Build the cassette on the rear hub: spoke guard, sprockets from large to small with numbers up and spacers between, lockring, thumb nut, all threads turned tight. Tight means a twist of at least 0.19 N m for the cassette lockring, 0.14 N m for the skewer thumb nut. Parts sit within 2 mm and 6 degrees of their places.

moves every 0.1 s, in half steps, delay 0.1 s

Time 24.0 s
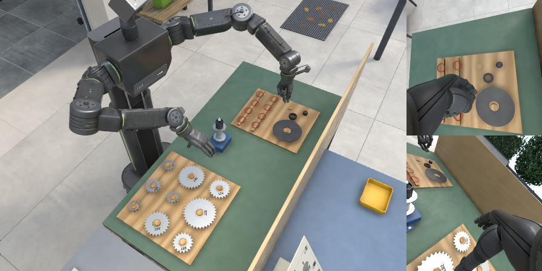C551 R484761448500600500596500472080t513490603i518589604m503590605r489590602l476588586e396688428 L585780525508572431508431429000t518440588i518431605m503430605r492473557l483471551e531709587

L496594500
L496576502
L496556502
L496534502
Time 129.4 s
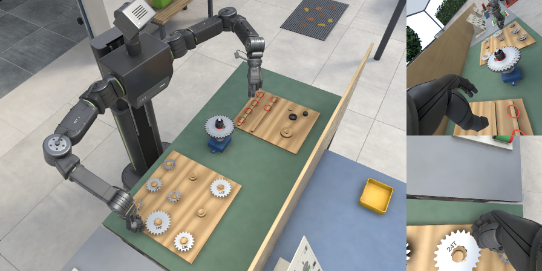C551 R429804388566572520431569480000t518557592i518569605m504570605r492527557l483528551e359730427 L540762529500600500501500600049t513492604i520430606m505430605r491467556l482467550e518728621

hold
hold
Rm500503500
Rm499504500
Rm499506500
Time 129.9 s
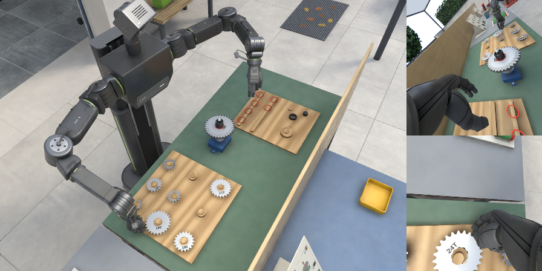C551 R429805388566572520431569480000t518557592i518569605m503568605r492527557l483528551e360730426 L540761529500600500501500600049t513492604i520430606m505430605r491467556l482467550e518728621

Rm499507500
R507500505m500508501
R513498507
R521498509501500497500
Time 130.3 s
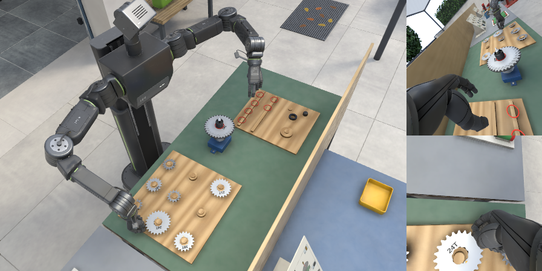C551 R430804388566573520430569479001t518557592i518569605m503572605r492527557l483528551e360730426 L540761529500600500501500600049t513492604i520430606m505430605r491467556l482467550e518728621

R524500510502500495500m501504502
R525500509502500490500m501500502
R524500507503500485500i500499500m500498501
R523498508505500484500m500497500
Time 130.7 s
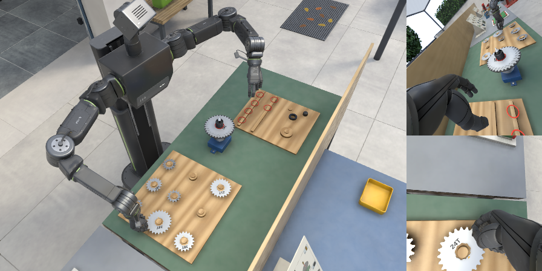C551 R433804389568571520432571480001t518557592i518569605m504571606r492527557l483528551e362730426 L540762529500600500501500600049t513492604i520430606m505430605r491467556l482467550e518728621

R518496508505500484500m499497499
R513496507m499498498
Rm499500498
Rm500502499
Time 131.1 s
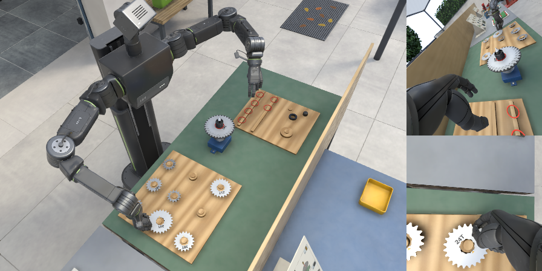C551 R437804390573565522438576482000t518557592i518569605m503567605r492527557l483528551e361730426 L540761529500600500501500600049t513492604i520430606m505430605r491467556l482467550e518728621

Rm500502500
Rm500501501
hold
Ri500493500m500494500
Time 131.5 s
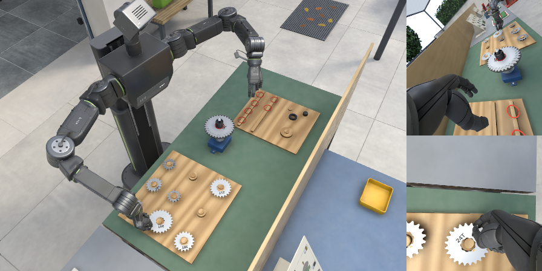C551 R437804390573565522438576482000t518557592i518569605m503570605r492527557l483528551e361730426 L540761529500600500501500600049t513492604i520430606m505430605r491467556l482467550e518728621

Ri500491500m500493500
Ri500491500
Rt500500499i500491500
Rt500501497i500491499m501498500
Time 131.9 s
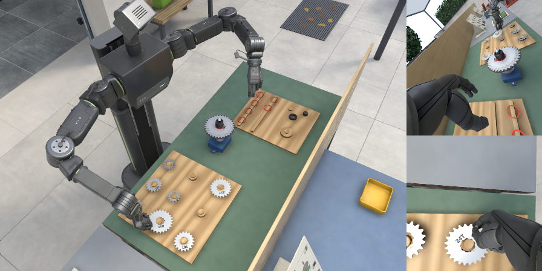C551 R437804390573565522438576482000t518555593i518563606m503563605r492527557l483528551e361730426 L540761529500600500501500600049t513492604i520430606m505430605r491467556l482467550e518728621

R501500502i499491499m501497500
Rt500504498m500499500 L499500503
Rt500505498
hold
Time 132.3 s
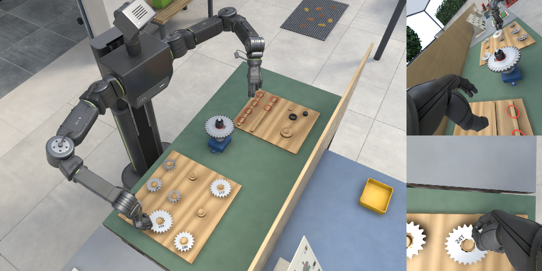C551 R437803390573565522438576482000t517555593i517561606m503562605r492527557l483528551e361730426 L540761529500600500501500600049t513492604i520430606m505430605r491467556l482467550e518728621

hold
R499500503502500495500
R497498504503500489500
R495496503506500481500
R494494501507500476500
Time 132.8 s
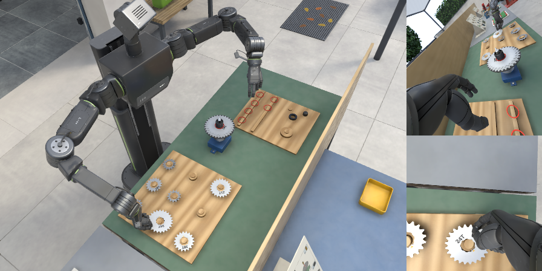C551 R436803390575562522441578482000t517555593i517561606m503562605r492527557l483528551e359731427 L540762529500600500501500600049t513492604i520430606m505430605r491467556l482467550e518728621

R491492500507500471500
R490490498509500470500
R490482498507500476500
R493474499504500482500
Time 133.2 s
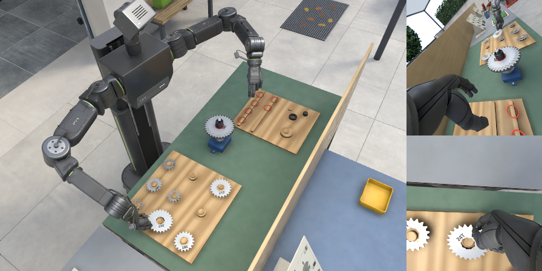C551 R436802390584548525454588487000t517555593i517561606m503563605r492527557l483528551e355733428 L540762529500600500501500600049t513492604i520430606m505430605r491467556l482467550e518728621

R496466500
R498464501502500495500
R498472501
R498482501
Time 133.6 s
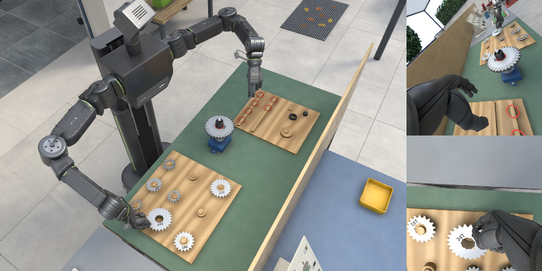C551 R435797390586544526458590487000t517555593i517561606m503563605r492527557l483528551e353733429 L540761529500600500501500600049t513492604i520430606m505430605r491467556l482467550e518728621

hold
hold
hold
hold
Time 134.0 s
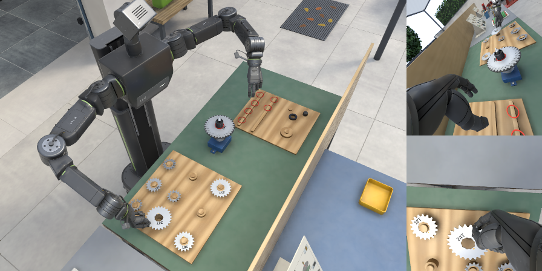C551 R435796390586544526458590488000t517555593i517561606m503563605r492527557l483528551e352733429 L540762529500600500501500600049t513492604i520430606m505430605r491467556l482467550e518728621

R508492514500496500500
R517486527500494500500
R532476547501488497500
R544466565503482496500
R558456583504476498500
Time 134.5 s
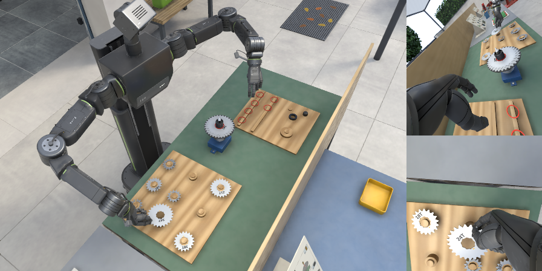C551 R438793394585543529459590486000t517555593i517561606m503563605r492527557l483528551e353732429 L540762529500600500501500600049t513492604i520430606m505430605r491467556l482467550e518728621

R566450594504472498500e525482491
R573446599504470498500e532480488
R576446604505470497500e538478486
R574444605504470495500e549472485
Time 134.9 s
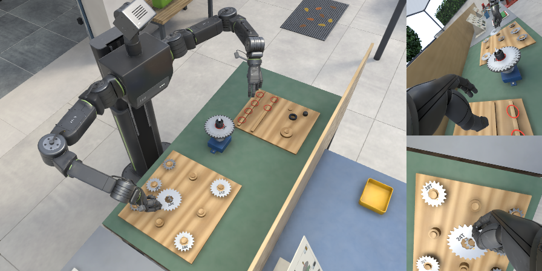C551 R449786409580542542462591482000t517555593i517561606m503563605r492527557l483528551e357729428 L540761529500600500501500600049t513492604i520430606m505430605r491467556l482467550e518728621

R575444607504470495500e553472485
R574444605503468496500
R575444607505468497500
R577446606505468497500
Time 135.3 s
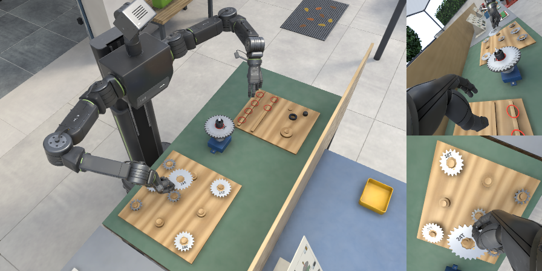C551 R463776428572540557468592477000t517555593i517561606m503563605r492527557l483528551e365725425 L540762529500600500501500600049t513492604i520430606m505430605r491467556l482467550e518728621

R577444606505470497500
R577444606504470495500
R575444607504470495500e589468498
R574444605504470495500
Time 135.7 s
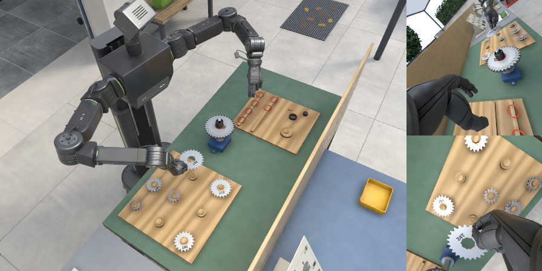C551 R473769443563537568472593475000t517555593i517561606m503563605r492527557l483528551e379721424 L540762529500600500501500600049t513492604i520430606m505430605r491467556l482467550e518728621

R574446605504470495500
R574450605505470497500
R574458604504472498500
R567470600504480498500
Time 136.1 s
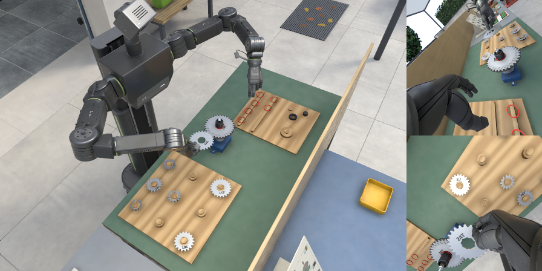C551 R485761460552535578478594473000t517555593i517561606m503563605r492527557l483528551e394716425 L540762529500600500501500600049t513492604i520430606m505430605r491467556l482467550e518728621

R563482596503488496500e587482524
R557494594501494497500
R553504590
R548512581
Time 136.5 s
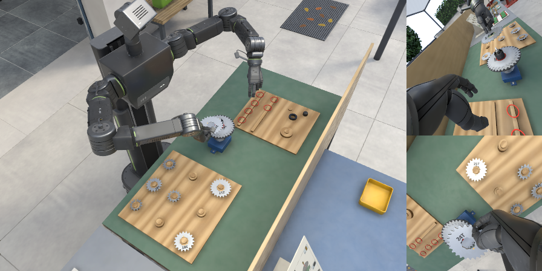C551 R496758475546534582480594472000t517555593i517561606m503563605r492527557l483528551e408714429 L540762529500600500501500600049t513492604i520430606m505430605r491467556l482467550e518728621

R540518567
R527526547
R514534526
R504538512
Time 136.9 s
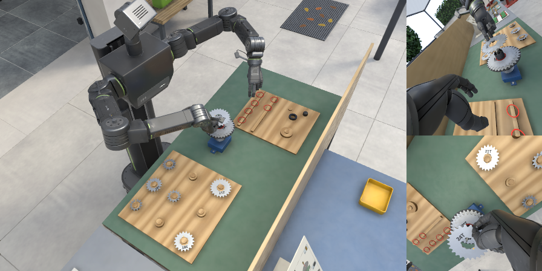C551 R502761486546534582481594472000t517555593i517561606m503563605r492527557l483528551e416714432 L540762529500600500501500600049t513492604i520430606m505430605r491467556l482467550e518728621

R497538504
R496528502
hold
hold
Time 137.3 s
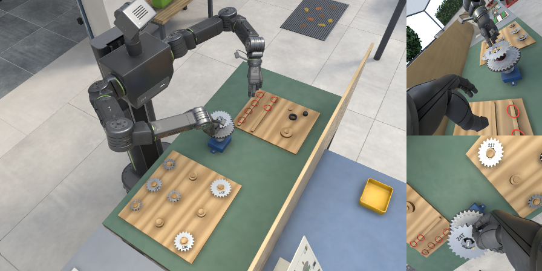C551 R503767486546534582481594472000t517555593i517561606m503563605r492527557l483528551e417717432 L540762529500600500501500600049t513492604i520430606m505430605r491467556l482467550e518728621

hold
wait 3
R496498497
R495498498
hold
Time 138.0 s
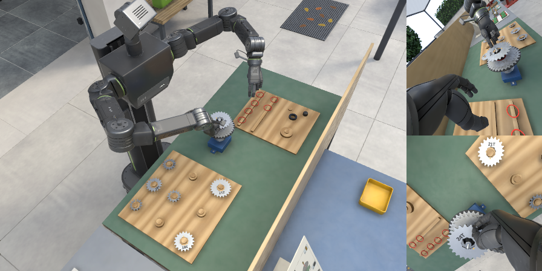C551 R503767486546534582481594472000t517555593i517561606m503563605r492527557l483528551e417717432 L540762529500600500501500600049t513492604i520430606m505430605r491467556l482467550e518728621

hold
hold
R497498499
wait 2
R496502500503500501500
R495508503
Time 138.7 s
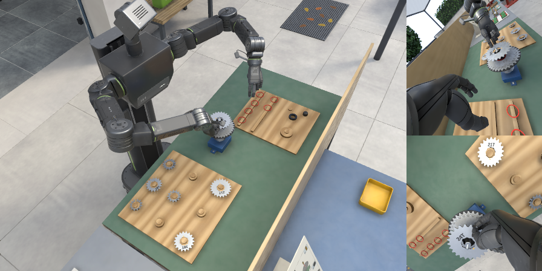C551 R503767486546534582481594472000t517555593i517561606m503563605r492527557l483528551e417717432 L540762529500600500501500600049t513492604i520430606m505430605r491467556l482467550e518728621

R495510503
R496508502
R496506500
hold
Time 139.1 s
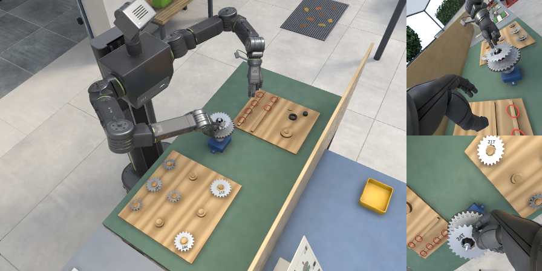C551 R502769486546533582480594473000t517555593i517561606m503563605r492527557l483528551e417718432 L540762529500600500501500600049t513492604i520430606m505430605r491467556l482467550e518728621

hold
R497500499
R499502498
hold
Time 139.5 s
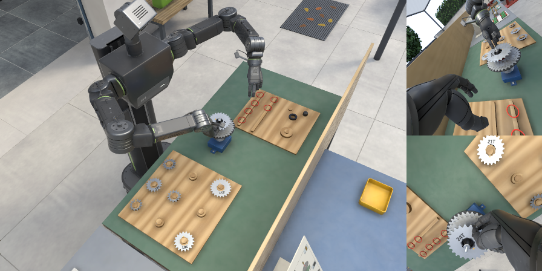C551 R502769486546533582480594473000t517555593i517561606m503563605r492527557l483528551e417718432 L540762529500600500501500600049t513492604i520430606m505430605r491467556l482467550e518728621

R498502501
hold
R496502502
R494502501
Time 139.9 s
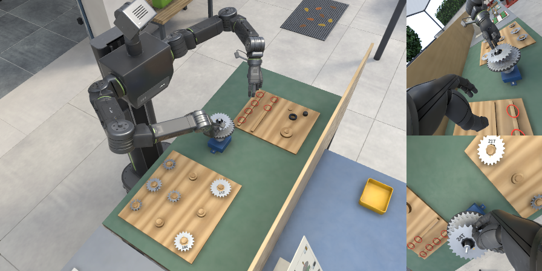C551 R503770486546533582480594473000t517555593i517561606m503563605r492527557l483528551e417719432 L540762529500600500501500600049t513492604i520430606m505430605r491467556l482467550e518728621

R496502500
R495502498
R497504499
hold
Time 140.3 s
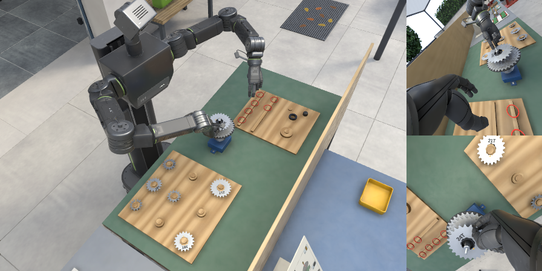C551 R502770486546533582480594473000t517555593i517561606m503563605r492527557l483528551e417719432 L540762529500600500501500600049t513492604i520430606m505430605r491467556l482467550e518728621

hold
hold
hold
R496500502496500502500
R496500502493500504500
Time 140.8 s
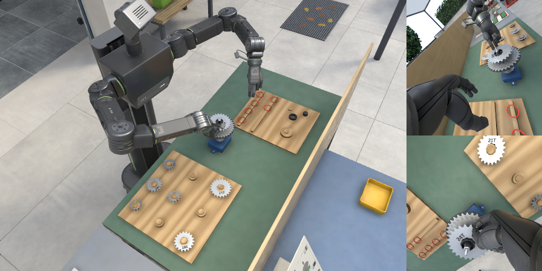C551 R502771486546533582480594473000t517555593i517561606m503563605r492527557l483528551e417719432 L540762529500600500501500600049t513492604i520430606m505430605r491467556l482467550e518728621

R499502503488500507500
R499502503484500508500e522468520
R500500504484500508500
R499500503486500508500
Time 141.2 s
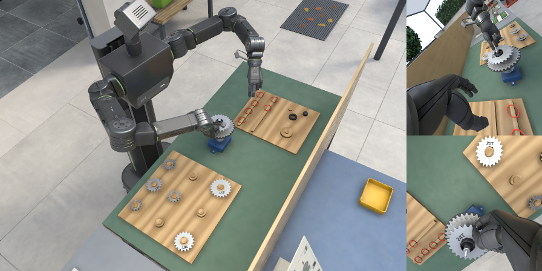C551 R503772487544540580477591467000t517555593i517561606m503563605r492527557l483528551e420715434 L540762529500600500501500600049t513492604i520430606m505430605r491467556l482467550e518728621

R499498503489500506500
hold
hold
R496500500
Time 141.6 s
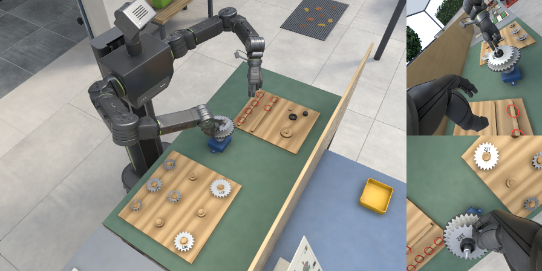C551 R503772487543546578474589462000t517555593i517561606m503563605r492527557l483528551e421713436 L540762529500600500501500600049t513492604i520430606m505430605r491467556l482467550e518728621

hold
hold
Rt500501499i500507500m500507500
Rt501500500i500511500m500510500
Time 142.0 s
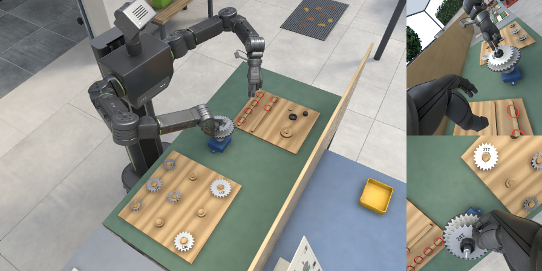C551 R503772487543546578474589462000t517555593i517561606m503563605r492527557l483528551e421713436 L540762529500600500501500600049t513492604i520430606m505430605r491467556l482467550e518728621

R497498499t500500502i499511500m500510500
Rt501500500i500507499m500510499
R497500499t500501499i500499500m500510499
Ri500496500
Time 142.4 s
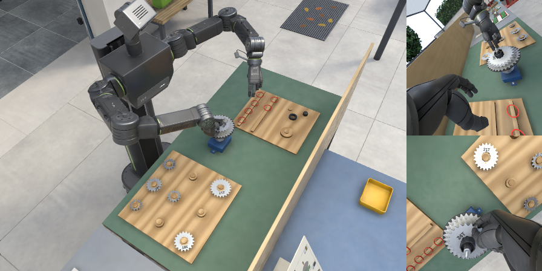C551 R503772487543546578474589462004t518555593i517573606m503570605r492527557l483528551e421712436 L540762529500600500501500600049t513492604i520430606m505430605r491467556l482467550e518728621

Ri500495500m500507500
Ri500497500m500506501
Ri500496500m500504502
Ri501496501m500502502
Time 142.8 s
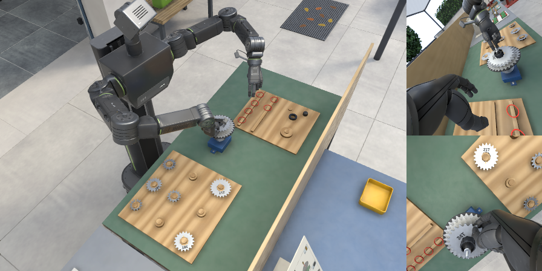C551 R503772487543546578474589462001t518556592i517569606m503571605r492527557l483528551e421712436 L540762529500600500501500600049t513492604i520430606m505430605r491467556l482467550e518728621

Ri501496501m500501502
Rm500501501
Ri500499500m500501499
Ri499502499m500501498
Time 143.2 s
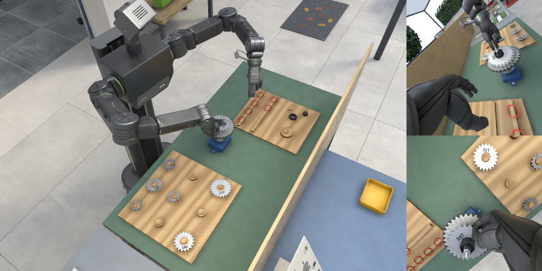C551 R503772487543546578474589462000t518556592i518566607m503569607r492527557l483528551e421712436 L540762529500600500501500600049t513492604i520430606m505430605r491467556l482467550e518728621

Ri498504498m500503497
Ri498506498
Ri499503499m500505498
Ri501499501m500505501
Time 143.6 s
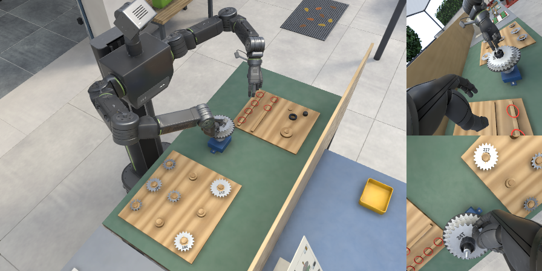C551 R503772487543546578474589462001t518556592i516570605m503569604r492527557l483528551e421712436 L540762529500600500501500600049t513492604i520430606m505430605r491467556l482467550e518728621

R495500496 L500502500502498499500
R490500490m500501502 L505512504500494500500
R485502481m500500502 L515526510500486500500
R481500474i500499500m500500502 L526544520499478498500
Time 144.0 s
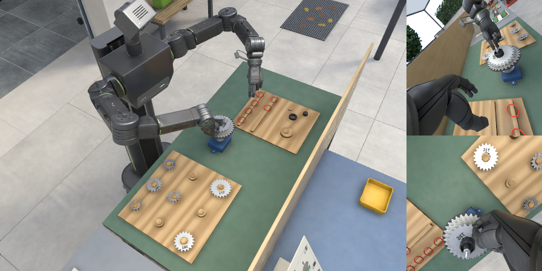C551 R502772486543546578474589462000t518556592i517569606m503569605r492527557l483528551e420713435 L541763529500600500500500600049t513492604i520430606m505430605r491467556l482467550e517729622

R480498470m500501502 L537562528499470498500
R478492467m500503501 L547578534499464498500
R475486461m500503499 L555590539499460498500
R467478452 L560596540499456498500
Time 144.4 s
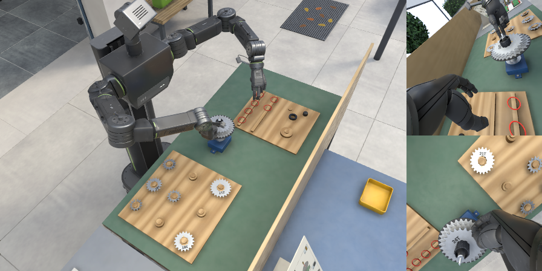C551 R499772482543546578474589462001t518556592i517568606m503571607r492527557l483528551e416713433 L547773533500600499483501599049t513492604i520430606m505430605r491467556l482467550e515732625

R459474445498504501500m500499499 L561598542499454498500
R447474444493510504500 L561598542499454498500
R441476450488518504500 L559596543499456498500
R437480459483522507500i501501499 L556590541498458496500
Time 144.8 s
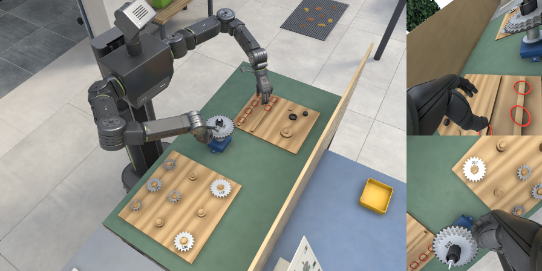C551 R493768473545548575472588461001t518556592i517568606m503570606r492527557l483528551e407711430 L557788540500600499460501592049t513492604i520430606m505430605r491467556l482467550e514734627

R439482467483524507500 L547578534498464496500
R450486475485520506500i500501500 L536560526499472498500
R463490481488516504500 L526542518499480498500
R476494488 L515524510499488498500
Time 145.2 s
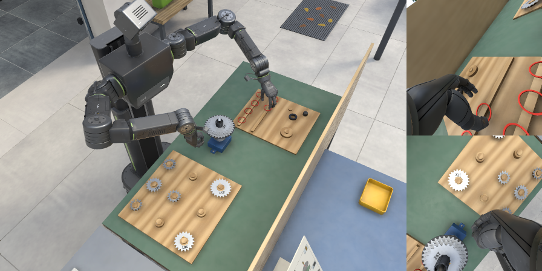C551 R485766467552555565465583458001t518556592i518569605m503570606r492527557l483528551e399706429 L565801545501600498443502582049t513492604i520430606m505430605r491467556l482467550e514735626

hold
hold
hold
hold
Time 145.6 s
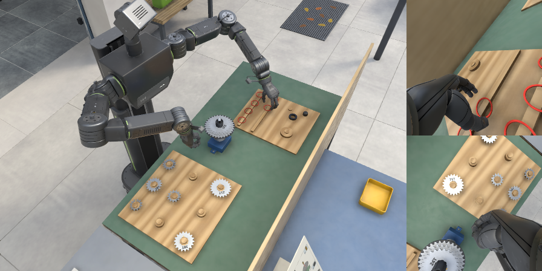C551 R483765466553557562463582457001t518556592i517569606m503570606r492527557l483528551e397706429 L567803546502600498440503580049t513492604i520430606m505430605r491467556l482467550e514736626

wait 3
L496508500
L493518499
L493526499
L493526499
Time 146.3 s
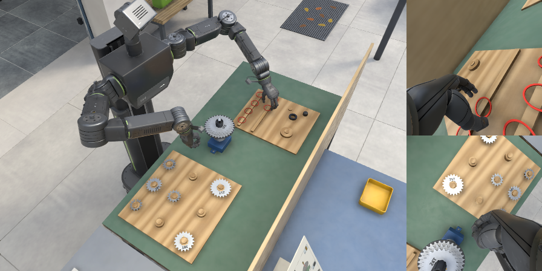C551 R483765466553557562463582457001t518556592i517569606m503570606r492527557l483528551e397706429 L566805546502600498440502580049t513492604i520430606m505430605r491467556l482467550e515736625

L496518500
hold
hold
L497500499
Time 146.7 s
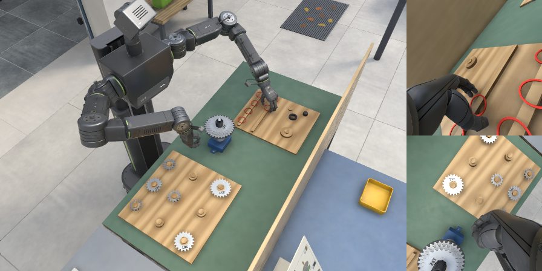C551 R483765466553557562463582457001t518556592i517569606m503570606r492527557l483528551e397706429 L566808546502600498440503580049t513492604i520430606m505430605r491467556l482467550e515736625

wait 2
Lt500497500i500501499m500502500
Lt500495500i500503499m500505500
Lt500495500i500504500
Lt500495500i500505500m500504500
